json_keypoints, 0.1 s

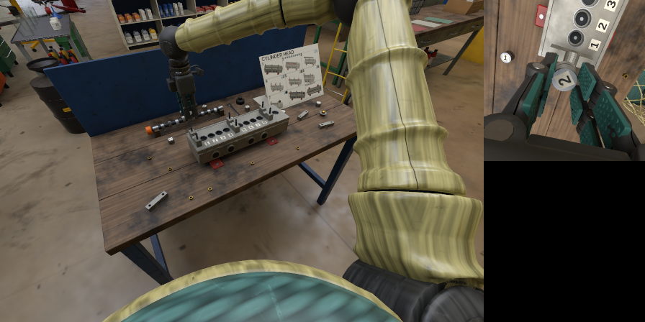R 813 -101 241, 2 0 -100, -99 -15 -2, 27. Base. Camera 124 -31 671, 63 -26 -73, -38 -92 0
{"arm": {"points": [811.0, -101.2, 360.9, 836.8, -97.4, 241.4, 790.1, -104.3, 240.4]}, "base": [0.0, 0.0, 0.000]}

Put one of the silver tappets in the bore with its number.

{"arm": {"points": [806.4, -152.7, 357.6, 828.5, -149.6, 237.8, 786.5, -156.2, 237.4]}}
